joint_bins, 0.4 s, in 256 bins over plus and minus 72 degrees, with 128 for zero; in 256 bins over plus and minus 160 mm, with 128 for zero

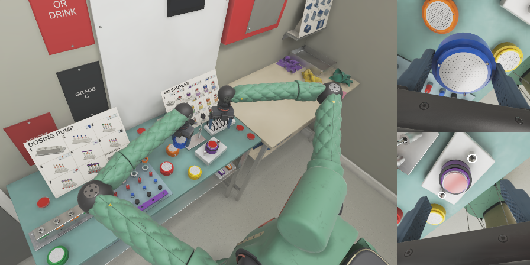R joints 119 58 -116 116 -72 82 85, 668 -297 193, -9 6 -99, -53 -85 0, 94. L joints 89 22 -83 102 90 -96 11, 723 -75 165, 0 0 -100, -93 -37 0, 75. Torso joints 631. Base. Camera 130 460 1152, 44 -49 -75, -64 -76 12

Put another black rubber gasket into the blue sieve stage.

131 134 128 115 139 133 136 217 128 127 128 128 128 128 129 158 128 128 128 128
